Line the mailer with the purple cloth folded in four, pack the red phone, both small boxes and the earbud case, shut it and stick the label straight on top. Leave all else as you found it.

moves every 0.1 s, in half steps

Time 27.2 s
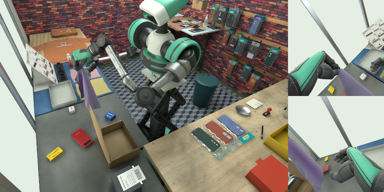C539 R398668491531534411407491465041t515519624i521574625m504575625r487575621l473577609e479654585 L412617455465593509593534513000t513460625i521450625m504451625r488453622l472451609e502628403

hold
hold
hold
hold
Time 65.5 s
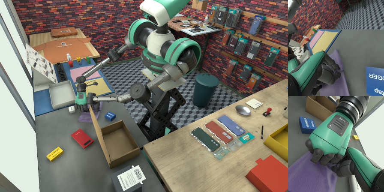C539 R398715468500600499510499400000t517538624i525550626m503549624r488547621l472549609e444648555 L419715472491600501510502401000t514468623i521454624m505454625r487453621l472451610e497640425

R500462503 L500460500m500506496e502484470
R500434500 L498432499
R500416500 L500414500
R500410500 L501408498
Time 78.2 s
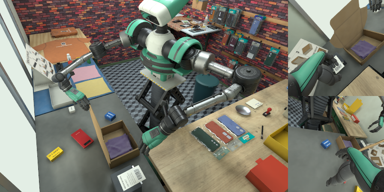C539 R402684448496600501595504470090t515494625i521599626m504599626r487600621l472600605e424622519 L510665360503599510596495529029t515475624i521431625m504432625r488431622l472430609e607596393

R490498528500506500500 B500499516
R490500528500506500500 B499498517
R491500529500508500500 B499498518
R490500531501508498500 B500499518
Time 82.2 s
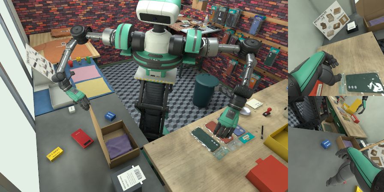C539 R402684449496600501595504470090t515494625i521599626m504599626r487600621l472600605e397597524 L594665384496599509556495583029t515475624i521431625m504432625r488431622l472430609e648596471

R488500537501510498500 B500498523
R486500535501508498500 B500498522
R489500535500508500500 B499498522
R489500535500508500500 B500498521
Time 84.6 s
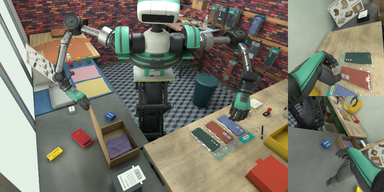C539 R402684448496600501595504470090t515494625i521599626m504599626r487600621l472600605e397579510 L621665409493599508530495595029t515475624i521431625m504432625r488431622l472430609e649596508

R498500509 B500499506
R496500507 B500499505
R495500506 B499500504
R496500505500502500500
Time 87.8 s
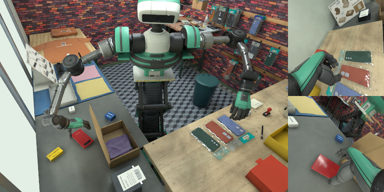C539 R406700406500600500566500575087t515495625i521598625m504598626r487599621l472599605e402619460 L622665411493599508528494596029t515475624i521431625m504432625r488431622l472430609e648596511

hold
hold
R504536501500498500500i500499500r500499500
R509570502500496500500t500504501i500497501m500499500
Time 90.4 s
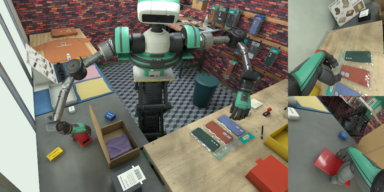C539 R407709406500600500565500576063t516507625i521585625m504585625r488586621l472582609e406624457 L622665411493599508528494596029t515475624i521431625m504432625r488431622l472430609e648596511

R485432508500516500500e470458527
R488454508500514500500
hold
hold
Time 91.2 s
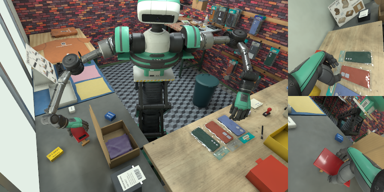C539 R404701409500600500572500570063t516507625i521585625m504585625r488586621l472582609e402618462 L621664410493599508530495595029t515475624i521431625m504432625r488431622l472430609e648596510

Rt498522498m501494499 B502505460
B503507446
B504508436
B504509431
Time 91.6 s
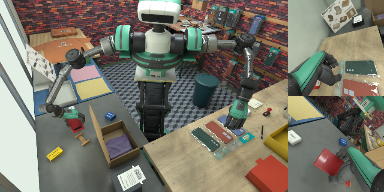C539 R393701428500600500582500557063t515507625i522585625m504585625r488586622l472582609e400618478 L608665393495599509545495589029t515475624i521431625m504432625r488431622l472430609e651596490

B504509430
B504508434
B503507442
Rt500522498r500496500 B503506454
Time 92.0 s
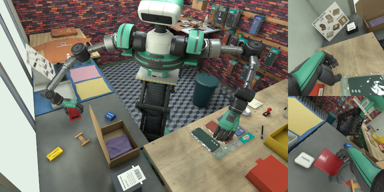C539 R385701452500600500591500541063t515507625i522585625m504585625r488586622l472582609e401618500 L590665378496599510561494579029t515475624i521431625m504432625r488431622l472430609e650596463

B502504469
B501502486
hold
hold
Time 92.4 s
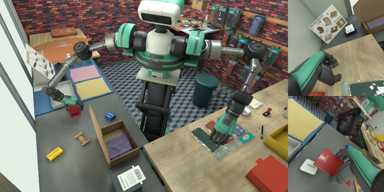C539 R384701456500600500593500537063t515507624i522585625m504585625r488586622l472582609e402618507 L586665375497599510564494577029t515475624i521431625m504432625r488431622l472430609e648596456

hold
Rt501522498
hold
hold
R533496486503514503500
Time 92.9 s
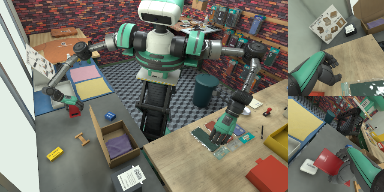C539 R384701456500600500593500537063t515507625i522585625m504585625r488586622l472582609e402618507 L586665375497599510564494577029t515475624i521431625m504432625r488431622l472430609e648596456

R566492472506530505500
R588488467506536505500
R595486471506536505500
R601486473506536505500
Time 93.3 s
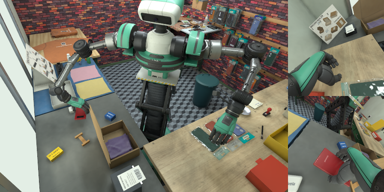C539 R400699450496600505599503515063t515507625i522585625m504585625r488586622l472582609e402616511 L586665375497599510564494577029t515475624i521431625m504432625r488431622l472430609e648596456

R604484473505536507500
R603482474504536508500
R602482476502538507500
R596482476500538506500
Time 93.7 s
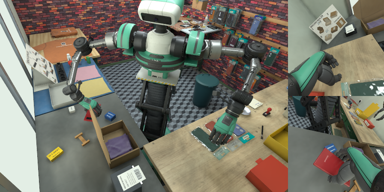C539 R421696445493599509599508489063t515507625i522585625m504585625r488586622l472582609e401614515 L586665375497599510564494577029t515475624i521431625m504432625r488431622l472430609e648596456

R587484477500536506500
R579484475500536506500
R572484474500536506500
R563486475498538506500e500498494
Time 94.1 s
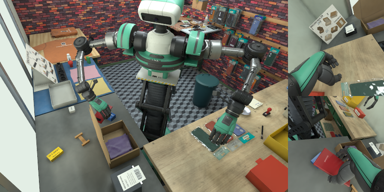C539 R438693439491599512592513463063t515507625i522585625m504585625r488586622l472582609e401614515 L586665375497599510564494577029t515475624i521431625m504432625r488431622l472430609e648596456

R555488475498538506500e498494493
R546488473498536506500
R543490471498536506500
R537492471496538505500
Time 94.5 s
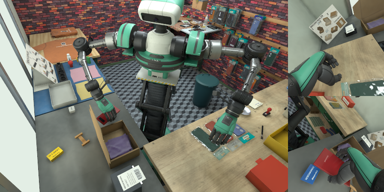C539 R448691433490599513578516440063t515507625i522585625m504585625r488586622l472582609e401614513 L586665375497599510564494577029t515475624i521431625m504432625r488431622l472430609e648596456

R533492470496538505500
R527494471496536505500
R524494468496536505500
R519496469496538505500
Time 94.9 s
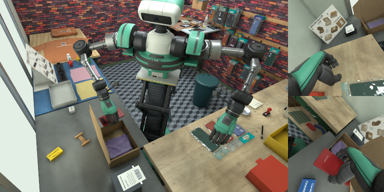C539 R455690427490599513559517421063t515507625i522585625m504585625r488586622l472582609e402617509 L586665375497599510564494577029t515475624i521431625m504432625r488431622l472430609e648596456

R517496467495538503500
R514498468495536503500
R513498466495536503500
R513500466493538505500
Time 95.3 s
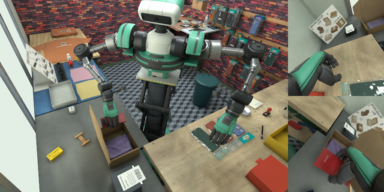C539 R458690420491599513535515408063t515507625i522585625m504585625r488586622l472582609e404622503 L586665375497599510564494577029t515475624i521431625m504432625r488431622l472430609e648596456

R510500467493538505500
R510502467495536503500
R509502468496536502500
R509502468494536500500
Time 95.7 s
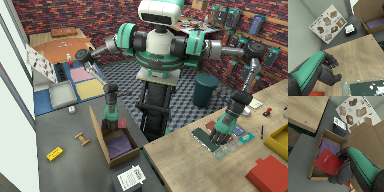C539 R460690413492599511509512401063t515507625i522585625m504585625r488586622l472582609e407627497 L586665375497599510564494577029t515475624i521431625m504432625r488431622l472430609e648596456

R509504468493536502500
R507506470493536502500
R507506470496536502500
R506504471496536502500e525520464
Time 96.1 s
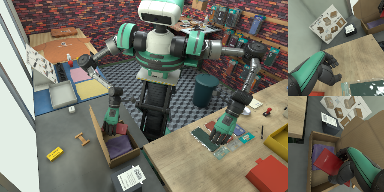C539 R461692406495599509482508402063t515507625i522585625m504585625r488586622l472582609e411634490 L586665375497599510564494577029t515475624i521431625m504432625r488431622l472430609e648596456

R508504472494536500500e525520464
R508504475494536500500e528522466
R508508475494536500500e531526469
R508506475494538500500e533522467
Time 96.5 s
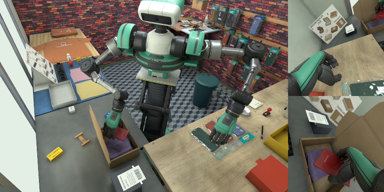C539 R463693400497600506457504410063t515507625i522585625m504585625r488586622l472582609e417638483 L586665375497599510564494577029t515475624i521431625m504432625r488431622l472430609e648596456

R508508478494538500500
R505506481494536500500t502522498m500494500
R506504484494536500500
R506504487496536499500
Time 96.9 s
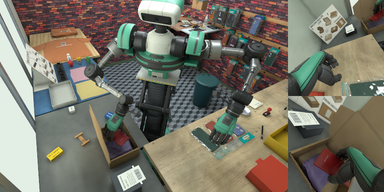C539 R464695396498600503434501425063t517507625i522585625m504585626r488586622l472582609e424643477 L586665375497599510564494577029t515475624i521431625m504432625r488431622l472430609e648596456

R506506490496536499500
R503506490496536499500
R504506493496534499500t499522498
R501502496497522500500
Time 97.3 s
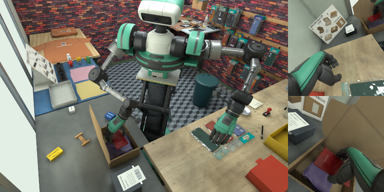C539 R465696393500600500417500445063t517507625i522585625m504585626r488585622l472582609e431646473 L586665375497599510564494577029t515475624i521431625m504432625r488431622l472430609e649596456

R501500498
R500498500500500500500
hold
R500504500
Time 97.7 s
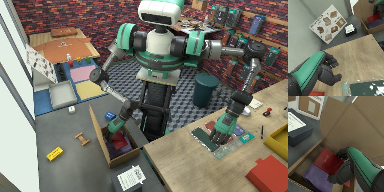C539 R465696393500600500415500448063t516507625i522585625m504585626r488585622l472582609e432647473 L586665375497599510564494577029t515475624i521431625m504432625r488431622l472430609e648596456

R503532500e504502501
R504558498
R503564500
R502556501
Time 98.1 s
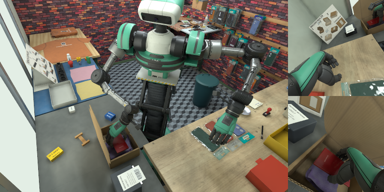C539 R466706393500600500415500447063t516507625i522585625m504585626r488585622l472582609e434649473 L586665375497599510564494577029t515475624i521431625m504432625r488431622l472430609e648596456

R500540500
R501530498t498522498
R500516500
Rt500523497i499486499m500492498r500497500l500498500
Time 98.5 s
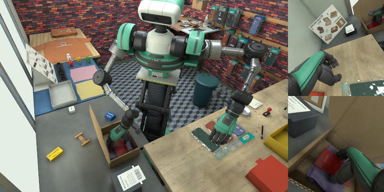C539 R466713393500600500415500447063t516507625i521585625m504585626r488586622l472582609e436651474 L586665375497599510564494577029t515475624i521431625m504432625r488431622l472430609e648596456

hold
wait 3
R502500501t500521498i500488499m500494499r500498500
Rt500510501i500496501m500499500r500502500l500506501
Rt499498501i500505501m500506500r500507500l499512499
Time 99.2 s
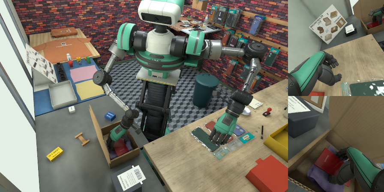C539 R466713393500600500415500447063t516506624i521585625m504585625r487586622l472582609e436651474 L586665375497599510564495577029t515475624i521431625m504432625r488431622l472430609e648596456

Rt499494500i500508500m500508500r500508500l499513498
Rt499493500i500508500m500508500l501508498
Rt500494499i500507499m500507500
Rt500498500i500505499m500505500l501501500
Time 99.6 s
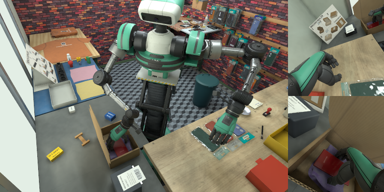C539 R466713393500600500415500447078t515500625i521593626m504593625r487594622l472595607e436651474 L586665375497599510564495577029t515475624i521431625m504432625r488431622l472430609e649596456

Rm500504500
Rt500501500i500501500
Ri500498500
hold
Rm500501500
hold
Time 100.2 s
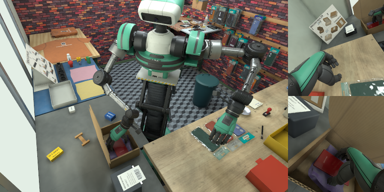C539 R466713393500600500415500447079t515500624i521594625m504595625r487594622l473594608e436651474 L586665375497599510564495577029t515475624i521431625m504432625r488431622l472430609e648596456

R498478499
R498436499e480482493
R497408510502500494500m500499500e469474497
R494410529506502487500m500498500
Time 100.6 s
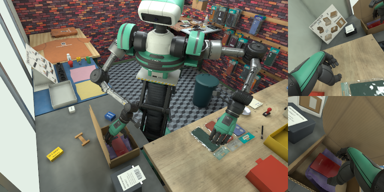C539 R465700394502600501415502448079t515500624i521594625m504595625r487594622l473594608e432648473 L586665375497599510564494577029t515475624i521431625m504432625r488431622l472430609e648596456

R485428552510504482500t500494500i500505500m500504500r500505500l499506497
R477454577511504478500t500490499i500507501m500509500r500509500l500507497
R470472592511504478500l500507497
R462482598510504479500i500503500r500506500l499507497
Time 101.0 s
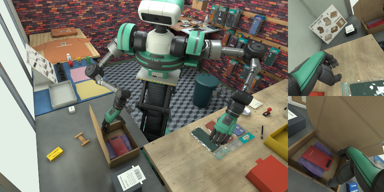C539 R461691410517598507415518451096t515491624i521601626m504603625r487602622l473600605e422645484 L586665375497599510564495577029t515475624i521431625m504432625r488431622l472430609e648596456

R454488598509502484500i500502499e437464591
R447492594509500484500
R438494586506500484500
R427496577504500485500
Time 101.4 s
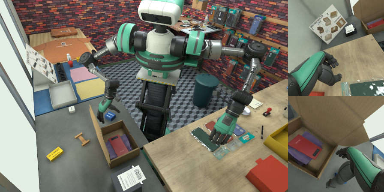C539 R450689430529595510417530452096t515490623i521603625m504603625r487605622l472602604e409635505 L586665375497599510564495577029t515475624i521431625m504432625r488431622l472430609e648596456

R414498561505498488500
R406498541503496490500
R399500517501494493500
R399502493500494494500
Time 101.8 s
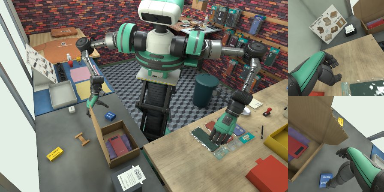C539 R430689437534593513421536450096t515490623i521603625m504603625r487605622l472602604e402617521 L586665375497599510564495577029t515475624i521431625m504432625r488431622l472430609e648596456

R400502470497492497500
R405502454496490499500
R411504441495490503500
R420506430493490505500
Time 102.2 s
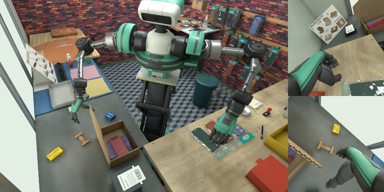C539 R410690427534593512425535444096t515490623i521603625m504603625r487605622l472602604e402616520 L586665375497599510564495577029t515475624i521431625m504432625r488431622l472430609e649596456

R428508424494488508500
R434510421494488508500
R437512416492486509500e514540433
R441512411491486511500
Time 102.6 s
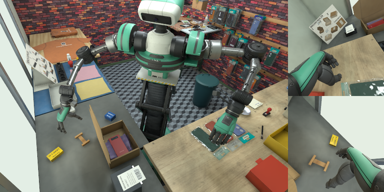C539 R395692410528595511429528435096t515490623i521603625m504603625r487605622l472602604e405626508 L586665375497599510564494577029t515475624i521431625m504432625r488431622l472430609e648596456

R447512408491486514500
R452514408490484515500
R458518407490482518500
R461520407488482521500
